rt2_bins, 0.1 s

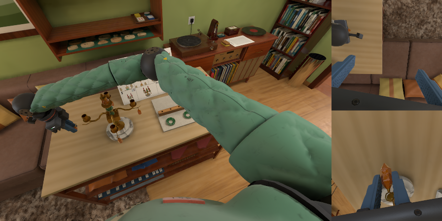R 567 355 144, 6 -23 -97, 97 25 0, 19. L 538 598 557, 0 0 -100, 0 100 0, 110. Base. Head -9 50. Camera 137 -60 708, 63 -8 -78, -16 -99 -3

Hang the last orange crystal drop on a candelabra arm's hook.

0 129 127 128 128 129 127 255 128 128 128 128 128 128 0 128 128 128 128 128
